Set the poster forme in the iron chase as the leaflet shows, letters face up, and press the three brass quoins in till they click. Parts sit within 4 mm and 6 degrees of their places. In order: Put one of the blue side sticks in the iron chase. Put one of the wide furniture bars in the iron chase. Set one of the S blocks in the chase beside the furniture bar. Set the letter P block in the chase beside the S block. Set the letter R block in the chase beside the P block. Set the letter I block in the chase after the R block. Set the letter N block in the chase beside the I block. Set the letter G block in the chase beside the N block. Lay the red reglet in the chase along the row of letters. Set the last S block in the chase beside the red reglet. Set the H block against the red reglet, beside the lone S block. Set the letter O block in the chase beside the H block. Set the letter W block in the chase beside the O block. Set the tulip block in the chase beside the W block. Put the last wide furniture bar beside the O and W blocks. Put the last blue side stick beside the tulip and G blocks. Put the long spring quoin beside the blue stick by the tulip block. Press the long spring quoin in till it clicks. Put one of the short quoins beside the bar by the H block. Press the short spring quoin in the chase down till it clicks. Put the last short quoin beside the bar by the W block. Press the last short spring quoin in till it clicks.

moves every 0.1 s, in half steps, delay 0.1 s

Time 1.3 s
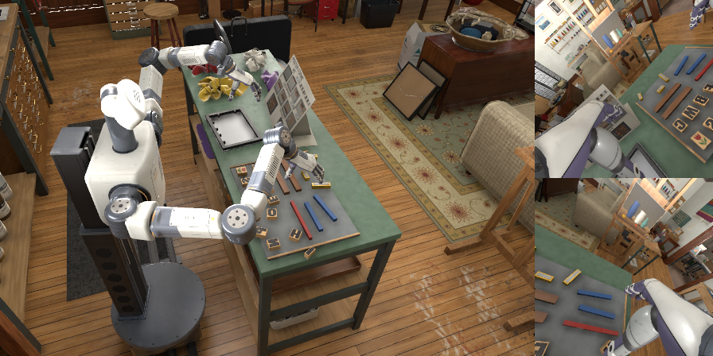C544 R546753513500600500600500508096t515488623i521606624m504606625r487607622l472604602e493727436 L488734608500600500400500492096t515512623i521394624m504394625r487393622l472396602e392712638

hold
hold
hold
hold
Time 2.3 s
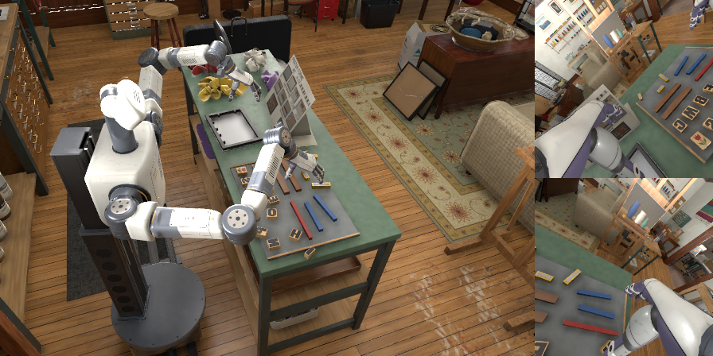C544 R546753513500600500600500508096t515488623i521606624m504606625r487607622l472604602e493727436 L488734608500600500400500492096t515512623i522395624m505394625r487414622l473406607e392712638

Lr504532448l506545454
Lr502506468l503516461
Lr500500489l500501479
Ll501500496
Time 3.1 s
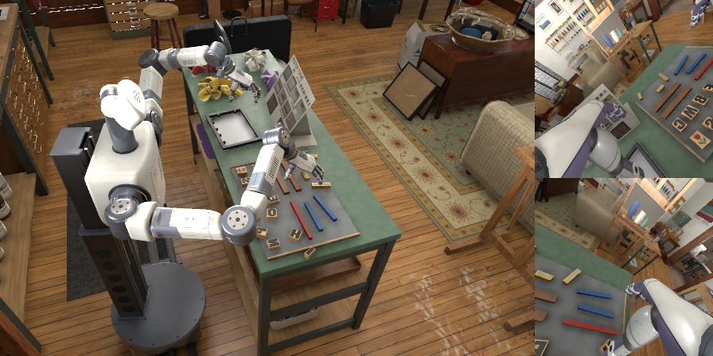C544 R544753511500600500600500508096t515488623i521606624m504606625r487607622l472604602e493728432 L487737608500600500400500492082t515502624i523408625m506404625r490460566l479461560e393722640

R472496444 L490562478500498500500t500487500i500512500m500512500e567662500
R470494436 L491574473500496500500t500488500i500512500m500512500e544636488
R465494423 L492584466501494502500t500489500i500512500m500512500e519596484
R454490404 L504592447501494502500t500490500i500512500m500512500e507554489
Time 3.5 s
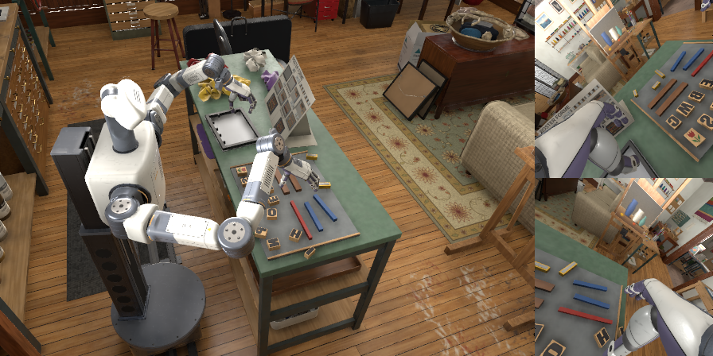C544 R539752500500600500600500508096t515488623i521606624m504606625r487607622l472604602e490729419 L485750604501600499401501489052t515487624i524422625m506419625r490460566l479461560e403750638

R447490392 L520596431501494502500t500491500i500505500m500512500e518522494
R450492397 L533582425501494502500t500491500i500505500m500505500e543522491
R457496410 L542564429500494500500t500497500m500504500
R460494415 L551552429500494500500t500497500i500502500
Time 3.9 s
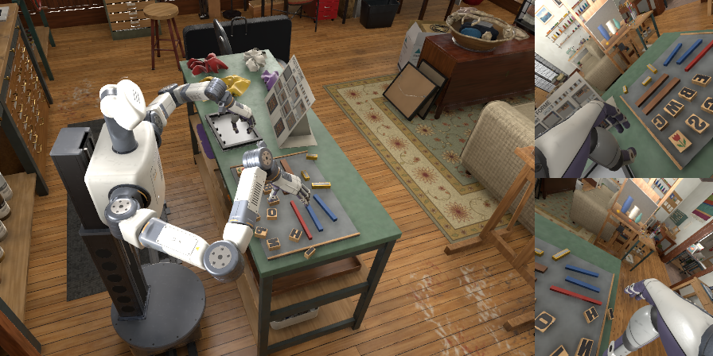C544 R529750479501600500600499508096t515488623i521606624m504606625r487607622l472604602e481730399 L489767590500600500401500485030t515476625i524432626m506431625r490460566l479461560e411757636

R453492403 L565550416500494500500t500495499i499503499m500505499r500500499l500500499
R444490387 L579546401500494500500t500499500i500501500m500501500r500499500
R439490376 L590540392i500499500
R439490376 L593532393502496499500t500501500
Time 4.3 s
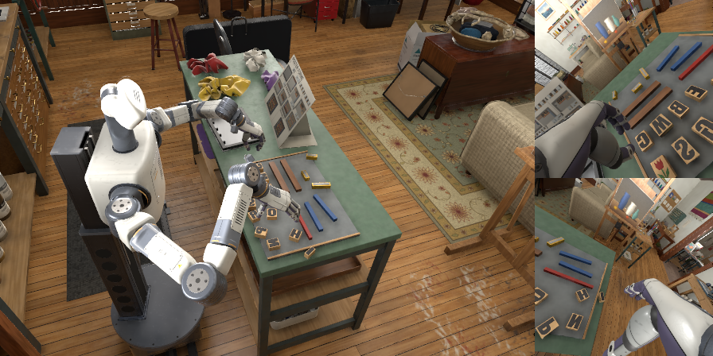C544 R518749459500600500600500508096t515488623i521606624m504606625r487607622l472604602e466731380 L503777573500600500402499481024t515473624i524434625m506434625r490460566l479461559e436770622

R440490377 L595528396502494499500i500499500
R440490380 L597524400500492500500
R440490380 L599520401499494498500r500501500
R442490384 L599518401499494498500
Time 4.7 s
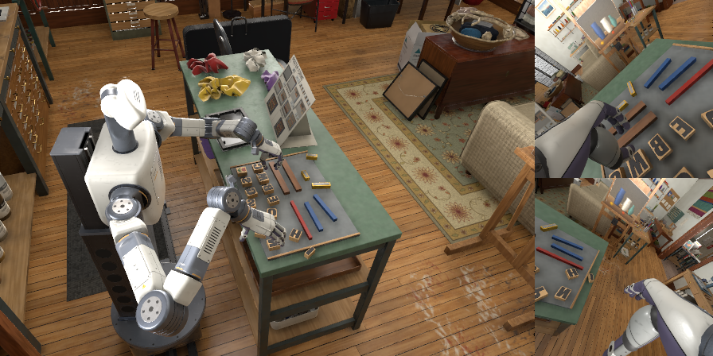C544 R506747434500600500600500508096t515488623i521606624m504606625r487607622l472604602e439730364 L523782552499600500403499477026t515474624i524433625m506433625r490459566l479461559e457774601

R449490396 L602520401499494498500
R457492414 L603522403500492500500
R471496438 L604526405499492498500
R482498462 L599530408499492498500
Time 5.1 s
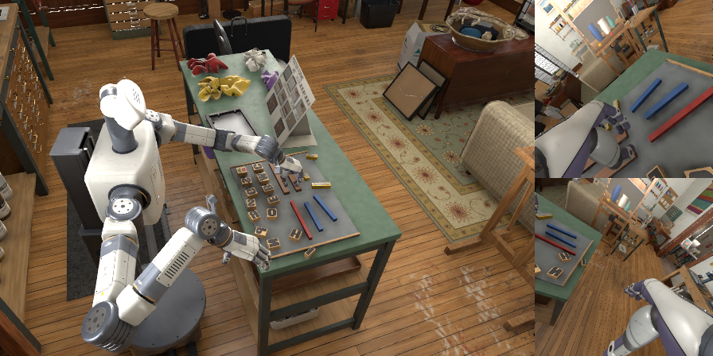C544 R496745414500600500600500508096t515488623i521606624m504606625r487607622l472604602e416729358 L543786532499600500404499472026t515473624i524433625m506433625r490460566l479461559e471771579

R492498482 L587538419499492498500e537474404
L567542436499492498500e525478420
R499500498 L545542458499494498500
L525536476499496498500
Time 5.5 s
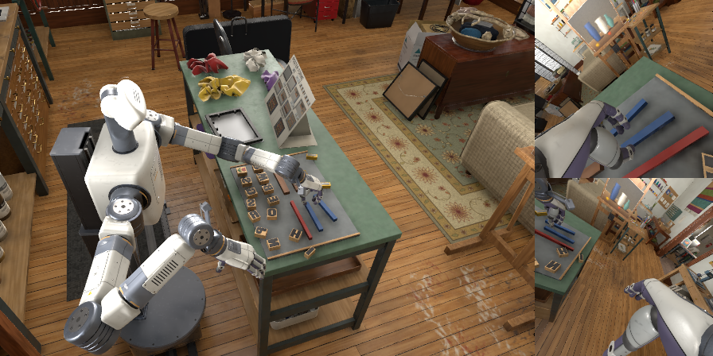C544 R494745411500600500600500508096t515488623i521606624m504606625r487607622l472604602e412728358 L559793516499600501405499468026t515473624i524433625m506433625r490460566l479461559e477766561

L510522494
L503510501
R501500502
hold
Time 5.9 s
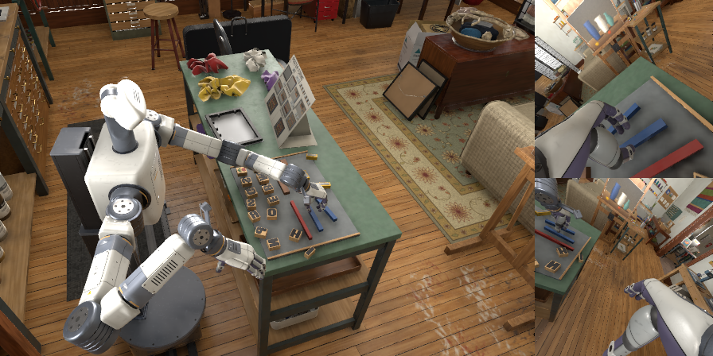C544 R494745411500600500600500508096t515488623i521606624m504606625r487607622l472604602e412728358 L561796514500600500406500466026t515473624i524433625m506433625r490460566l479461559e477767560

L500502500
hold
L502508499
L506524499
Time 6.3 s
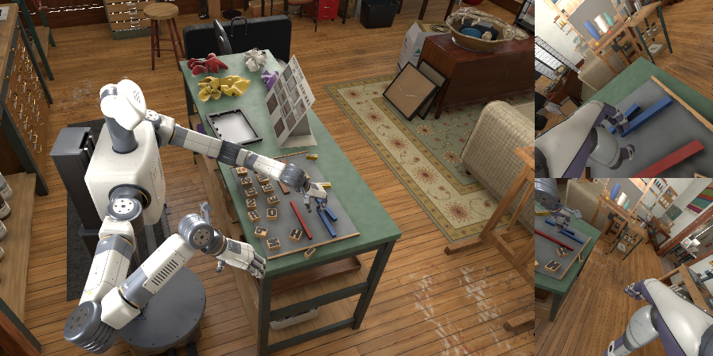C544 R494745411500600500600500508096t515488623i521606624m504606625r487607622l472604602e413728358 L561797514500600500406500466026t515473624i524433625m506433625r490460566l479461559e477767560

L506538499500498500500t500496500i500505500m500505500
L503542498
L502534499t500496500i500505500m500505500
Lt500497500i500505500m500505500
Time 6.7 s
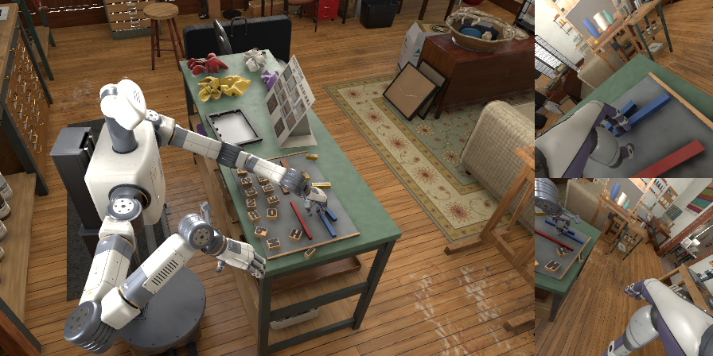C544 R494745411500600500600500508096t515488623i521606624m504606625r487607622l472604602e413728358 L562804513500600500406500466018t515470624i524437625m506438625r490460566l479461559e475769558

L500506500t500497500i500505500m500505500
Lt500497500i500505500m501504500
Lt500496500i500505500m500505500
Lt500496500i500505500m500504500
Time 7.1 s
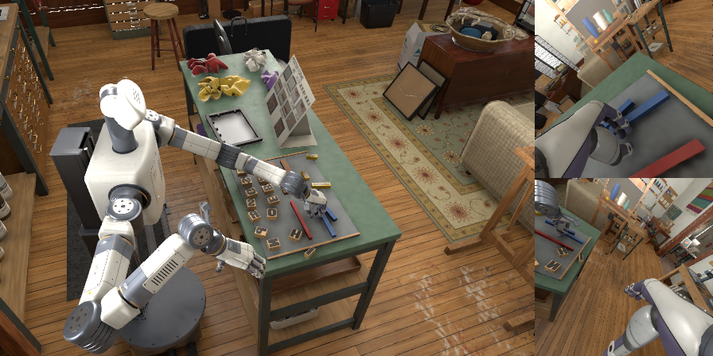C544 R494745411500600500600500508096t515488623i521606624m504606625r487607622l472604602e413728358 L562805514500600500406500466008t515467624i524443626m506445625r490460566l479461559e475770558

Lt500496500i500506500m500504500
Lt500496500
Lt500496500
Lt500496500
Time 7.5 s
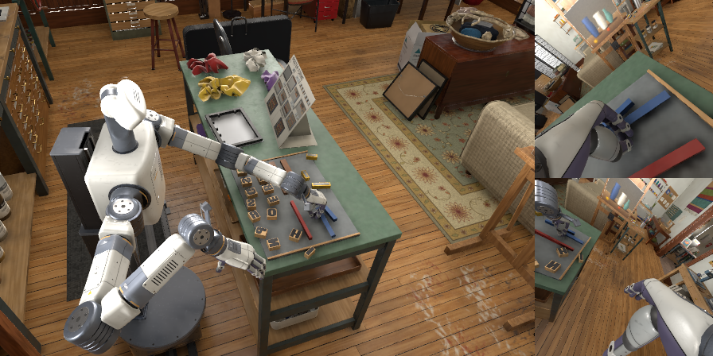C544 R494745411500600500600500508096t515488623i521606624m504606625r487607622l472604602e413728358 L562805513500600500406500466000t515462624i524449626m506449625r490460566l479461559e475770558

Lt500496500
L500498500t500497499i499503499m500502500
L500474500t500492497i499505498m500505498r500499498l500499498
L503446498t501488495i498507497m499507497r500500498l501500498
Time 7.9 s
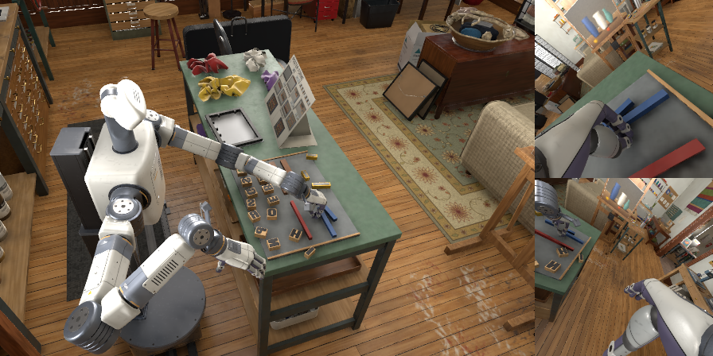C544 R494745411500600500600500508096t515488623i521606624m504606625r487607622l472604602e413728358 L562805513500600500406500466000t515459624i524450626m506450625r490460566l479461559e475769558

L529442483500502500500t501493497i499502499m500502498r500500498e524448477
L559460466500504500500t500504499i501492500m500492500r500501500l500500501e535418445
L562486464t500513501i501490500m500485501r500500502l500500502e529416442
L546504476t500515501i501485501m500485501e516442452
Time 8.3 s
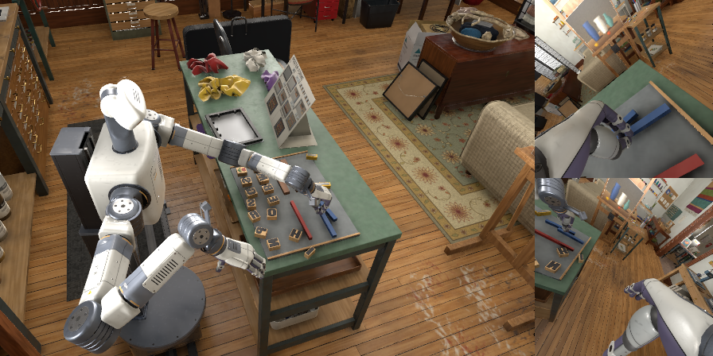C544 R494745411500600500600500508096t515488623i521606624m504606625r487607622l472604602e413729358 L569795509500600500406500467000t515459623i524447625m506446624r490460564l479461558e481756550

L522510490i500489500e506474474
L508506498m500496500
Li499498500
hold
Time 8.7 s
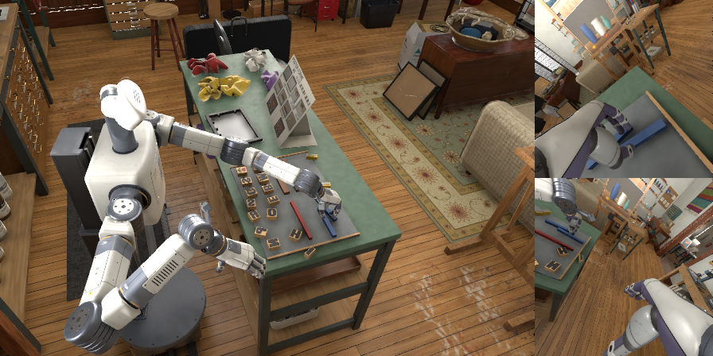C544 R494745411500600500600500508096t515488623i521606624m504606625r487607622l472604602e413729358 L574796507500600500406500467024t515473624i524434625m506434625r490460566l479461559e481752547

hold
hold
hold
L498518501t500499500e499502503
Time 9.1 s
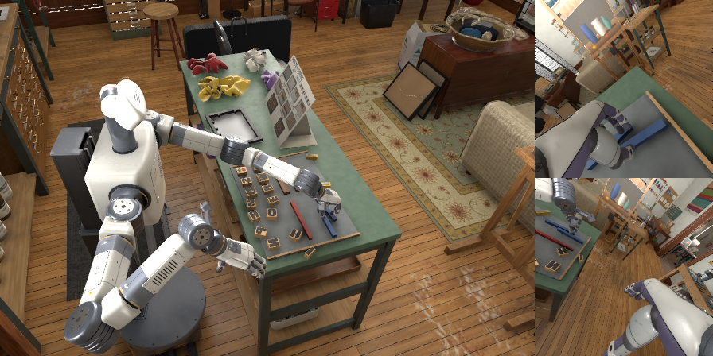C544 R494745411500600500600500508096t515488623i521606624m504606625r487607622l472604602e413729358 L574797507500600500406500467025t515473624i524434626m506434625r490460566l479461559e481753547

L498536501e499504503
L498542501e499506503
L500534500t500496500i500506500m500505500e500504500
L502520499e499500498
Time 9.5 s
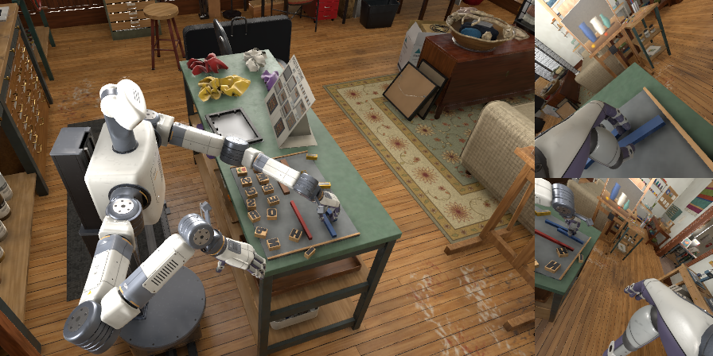C544 R494745411500600500600500508096t515488623i521606624m504606625r487607622l472604602e413729358 L573803507500600500406500467024t515472624i524434626m506434625r490460566l479461559e481753547

L502508499t500496500i500506500m500505500e501496497
L502504499t499497500i500506499m500505500
Lt499501500i500501499m500502500
Lt500494499i499503499m500502499r500500499
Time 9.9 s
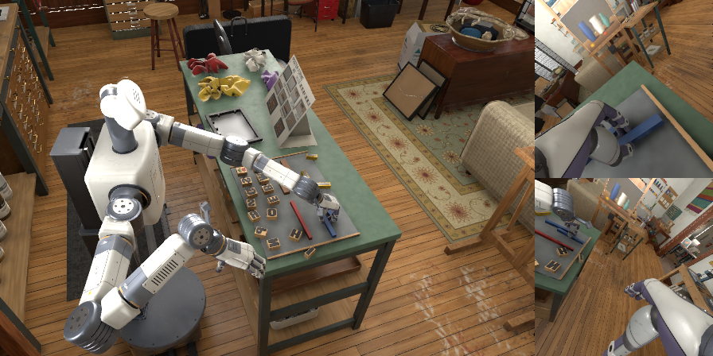C544 R494745411500600500600500508096t515488623i521606624m504606625r487607622l472604602e413729358 L574805507500600500406500467014t515470625i524441626m506440626r490460566l479461559e481753547

Lt501487496i499505498m500504498r500500497l500500498
Lt502482494i499508498m500506497l501500497
Lr500500497
Lt502484495i498509497m499508497r500500497l501499497
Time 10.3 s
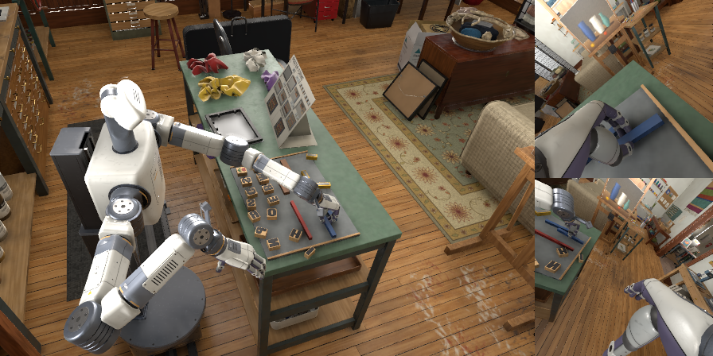C544 R494745411500600500600500508096t515488623i521606624m504606625r487607622l472604602e413729358 L574805507500600500406500467012t515468624i524440625m507440625r490460563l479461557e481753547

Li498510497r500500497
Lr500500497l500500498
L501488502i499509497r500500497l500500498
L501464502e506478510
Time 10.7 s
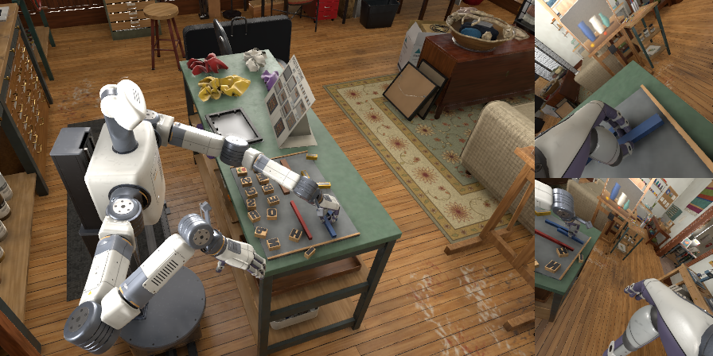C544 R494745411500600500600500508096t515488623i521606624m504606625r487607622l472604602e413729358 L574805507500600500406500467012t515468624i523441626m506441625r490460560l479460554e481753547

L490440515500506500500r500499498l500499498e509476548
L471430542500514500500
L450442573500522500500
L433464597498530501500r499499499l500499499
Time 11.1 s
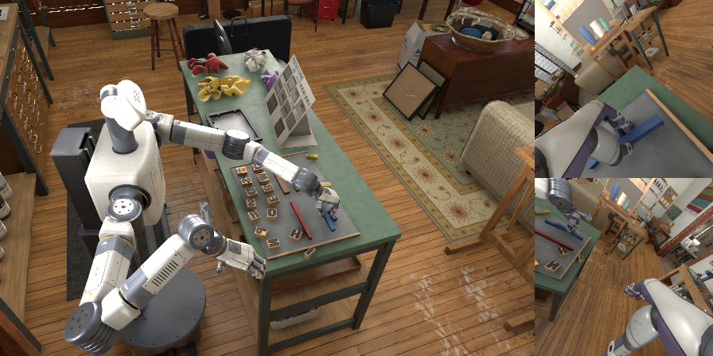C544 R494745410500600500600500508096t515488623i521606624m504606625r487607622l472604602e413729358 L570793512501600500404501473012t515468624i524441626m506441625r491459558l479459552e482750563

L424486611499536503500
L420496616499538503500e438516663
L418500617500538500500r500499499e426508652
L416500618500538500500e412504644
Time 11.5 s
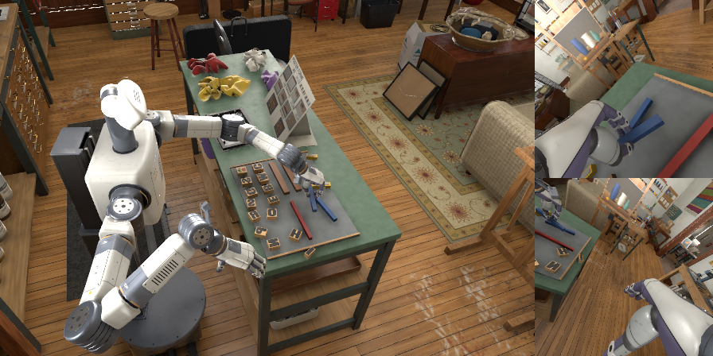C544 R494745411500600500600500508096t515488623i521606624m504606625r487607622l472604602e412729358 L555790534500600500400500497012t515468624i524441626m506441625r490459557l478459551e471754596

L418500617499540503500e405500627
L418500617499540503500e398494615
L418500617500538500500e390484606
L418500617500538500500
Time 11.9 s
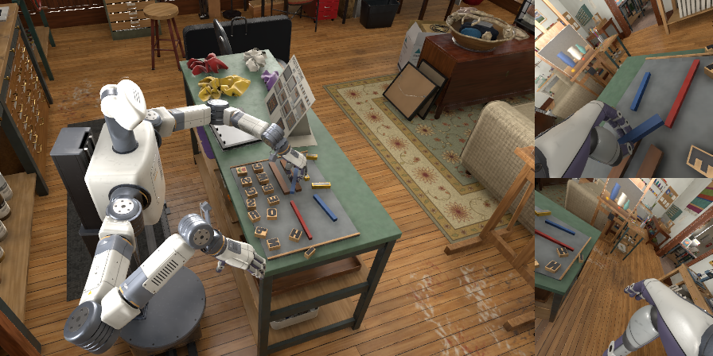C544 R494745411500600500600500508096t515488623i521606624m504606625r487607622l472604602e412729358 L539791557500600500403500523012t515468624i524441626m506441625r490458556l478459551e451753620

L418498617498538501500
L420500616498538501500
L421500618500538500500
L420498616500540500500
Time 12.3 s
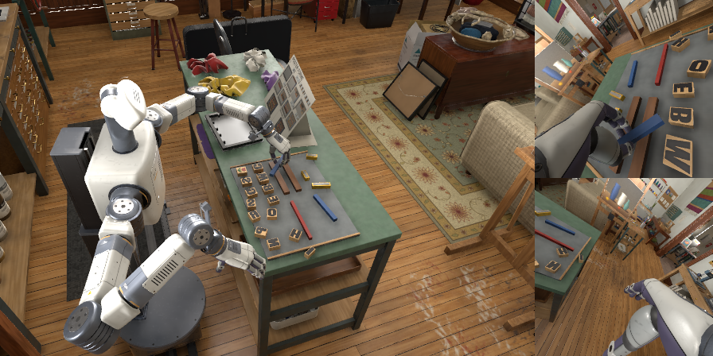C544 R494745411500600500600500508096t515488623i521606624m504606625r487607622l472604602e412729358 L522791580500600500412500547012t515468624i524441626m506441625r490458556l478459551e428748634

L420498616500538500500
L419500619500538500500
L421500618498538501500
L419500619499538503500
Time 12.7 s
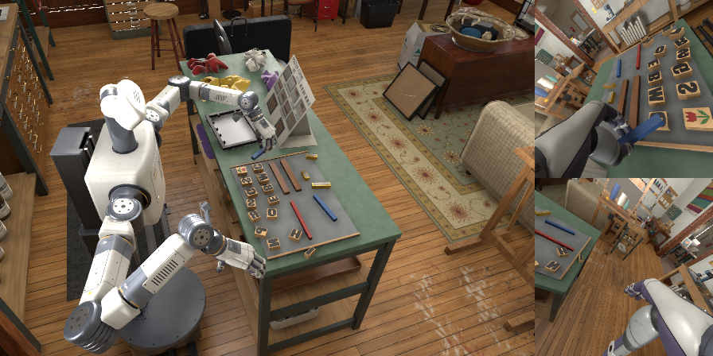C544 R494745411500600500600500508096t515488623i521606624m504606625r487607622l472604602e412729358 L506791603501600500428500569012t515468624i524441626m506441625r490458556l478459551e409740639

L420500616501538502500
L420502616500538500500
L424510609500536500500
L438524592500530500500
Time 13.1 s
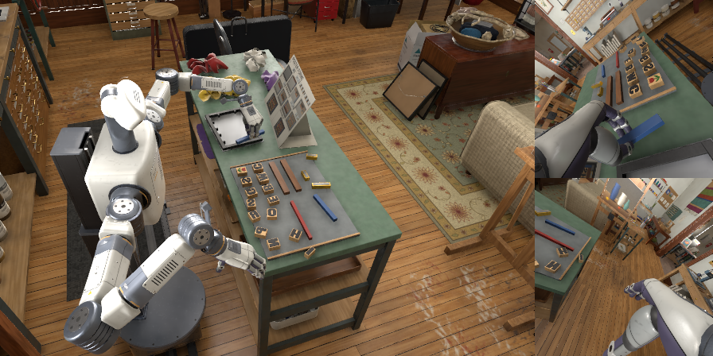C544 R494745411500600500600500508096t515488623i521606624m504606625r487607622l472604602e413729358 L490791626501600500448501585012t515468624i524441626m506441625r490458556l478459551e400734640

L455536566501522502500
L476542535
L493536511501504502500
L500520500
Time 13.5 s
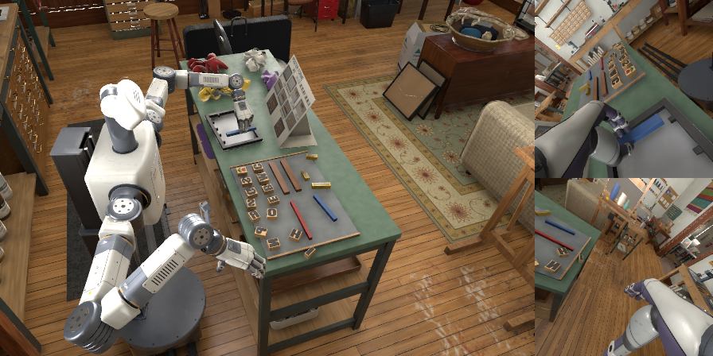C544 R494745411500600500600500508096t515488623i521606624m504606625r487607622l472604602e413729358 L482798637500600500459500591012t515468624i524441626m506441625r490458556l478459551e400735640

hold
hold
L496506500
L493514500500498500500
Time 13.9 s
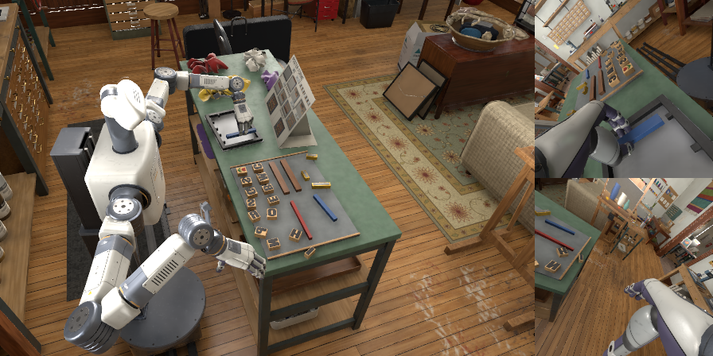C544 R494745411500600500600500508096t515488623i521606624m504606625r487607622l472604602e413729358 L482799637500600500459500591012t515468624i524441626m506441625r490458556l478459551e400735640

L495526499
L499532498
L503528501
L505518501t502487496i499507498m500506497r500499500
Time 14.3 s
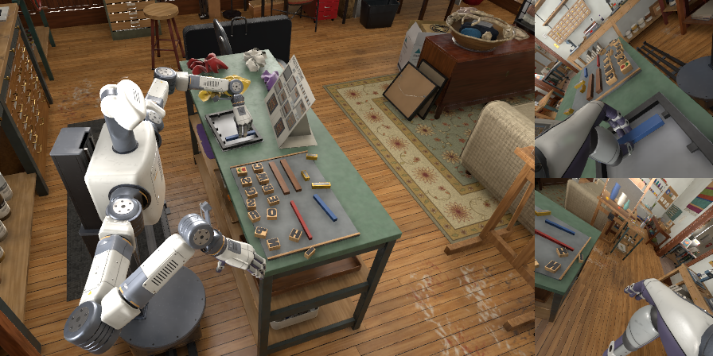C544 R494745411500600500600500508096t515488623i521606624m504606625r487607622l472604602e413729358 L481805637500600500459500591012t515468624i524441626m506441625r490458556l478459551e400736640

L505510501t501496499i500502499m500502499
Lt500501500i500499500m500499500r500501500
Lt500503500i500496500m500496500r500501500
L500504500496500498500t500503500i500496500m500495500
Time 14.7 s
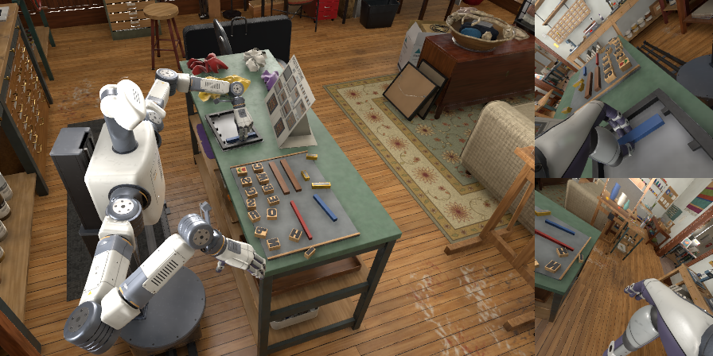C544 R494745411500600500600500508096t515488623i521606624m504606625r487607622l472604602e413729358 L482806637500600500459500591015t515470624i524440626m506440625r490458556l478459551e401737640

L497498506478502490500i500497500m500497500
L492492514457502481500i500497500m500498500
L492492514450502478500t500499500i500497500r500501502l500501502
L495494512453500479500t500499500i500498500m500499500r500501506l501503503
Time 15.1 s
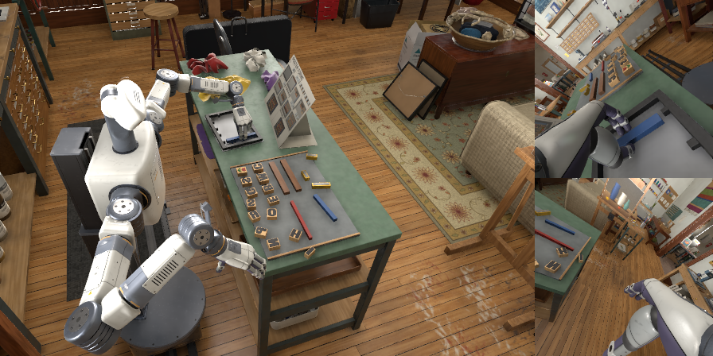C544 R494745411500600500600500508096t515488623i521606624m504606625r487607622l472604602e413729358 L482805638508598481460521589022t515472624i524436625m506436625r490458556l478459551e402739640

L500496507470500485500l501502505
hold
Lr500500502l500501503
Lr500500502l500500502
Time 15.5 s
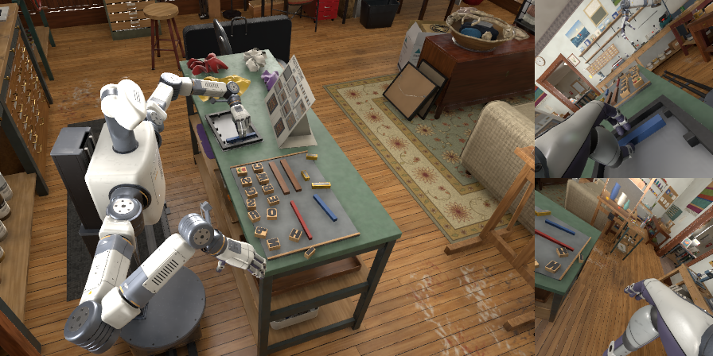C544 R494745411500600500600500508096t515488623i521606624m504606625r487607622l472604602e413729358 L482804639517592464463539584022t515471624i524434626m506435625r490459562l479461556e404742640

Lr500500502l500500502
Lr500500502
L501500497r500500502l500500502
L505500488
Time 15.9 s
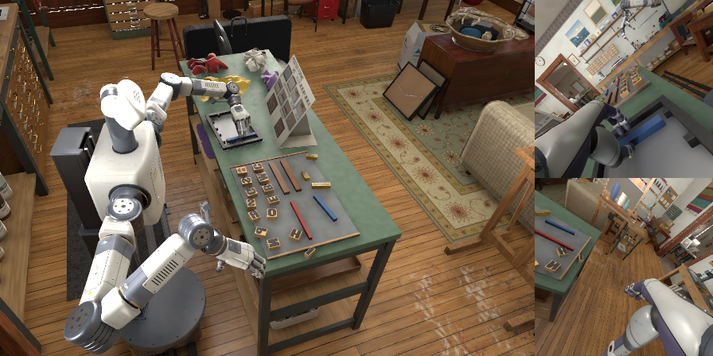C544 R494745411500600500600500508096t515488623i521606624m504606625r487607622l472604602e413729358 L482804639516592465463539584022t515471624i524434626m506435625r490460565l479461559e404742640

L511500480
L515500475498500501500
L514500473
L514500476
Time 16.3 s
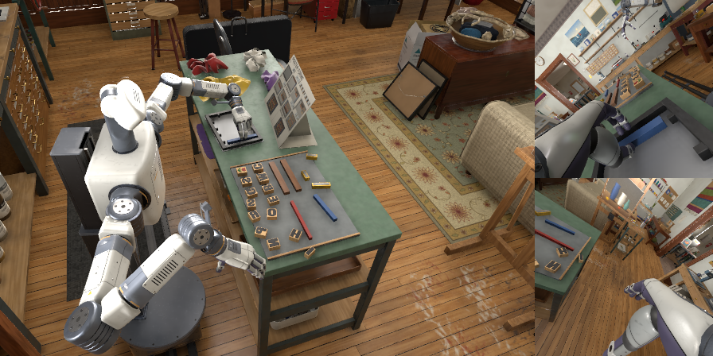C544 R494745411500600500600500508096t515488623i521606624m504606625r487607622l472604602e413729358 L484804634516592464463539584022t515471624i524434626m506435625r490460566l478461560e404742640

L512500477
L508500486
hold
hold
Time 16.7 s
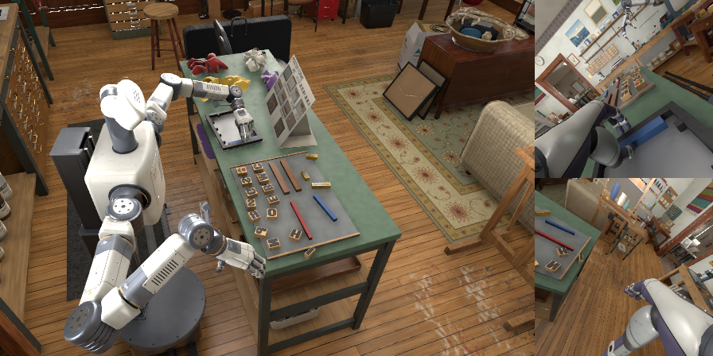C544 R494745411500600500600500508096t515488623i521606624m504606625r487607622l472604602e413729358 L486804631516592464463539584023t515472624i524434626m506435625r490460566l478461560e404742640

L498478504
L499454503500498500500t499502500i500498500m500497500
L518434483505484501500
L542436453509466504500t500506500i500495500m500494500
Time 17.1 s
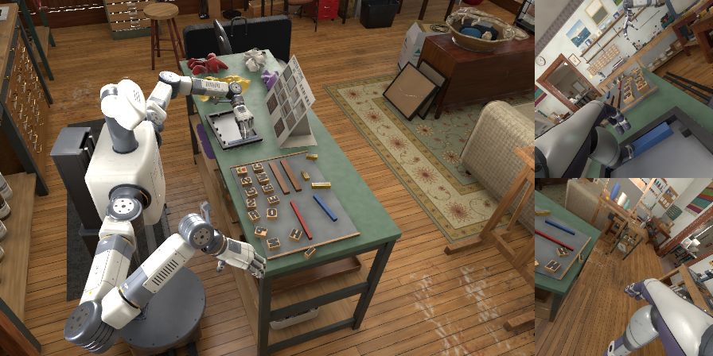C544 R494745411500600500600500508096t515488623i521606624m504606625r487607622l472604602e413729358 L487797630517592466459538583026t515474624i524433625m506433625r490460566l478461560e401738640

L563456426512448509500
L577480414513438511500
L573494418510442510500t500501500
L565498430507452508500
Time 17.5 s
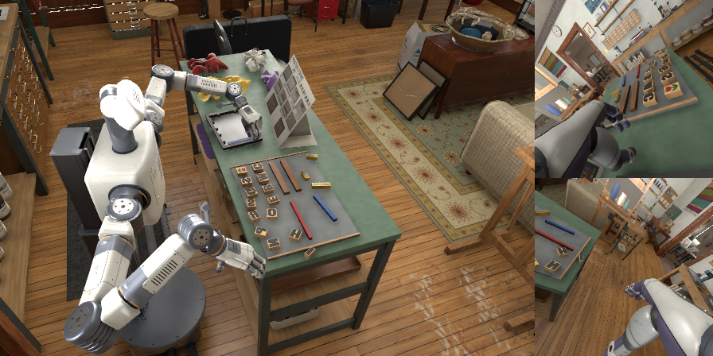C544 R494745411500600500600500508096t515488623i521606624m504606625r487607622l472604602e413729358 L500791615520596481429527565034t515478624i524429626m506428625r490460566l478461560e397733640

L557498439506458506500
L555498440507458508500
L553498439505458509500e547526498
L554498438505458509500
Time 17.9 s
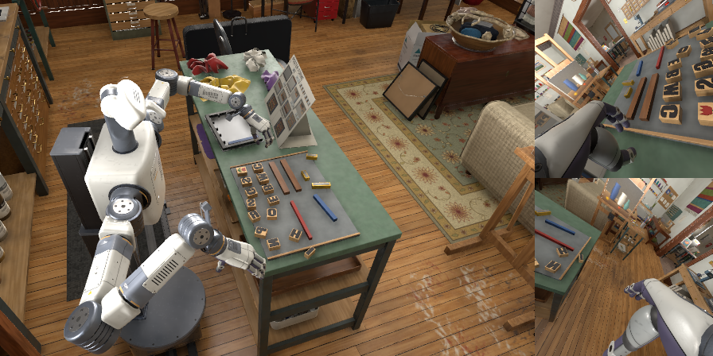C544 R494745411500600500600500508096t515488623i521606624m504606625r487607622l472604602e413729358 L511791604518598491412520542035t515478624i524429626m506428625r490460566l478461560e404738640

L561498437505456509500
L572502426504448511500e604570472
L583500417502438515500
L588500412501432518500
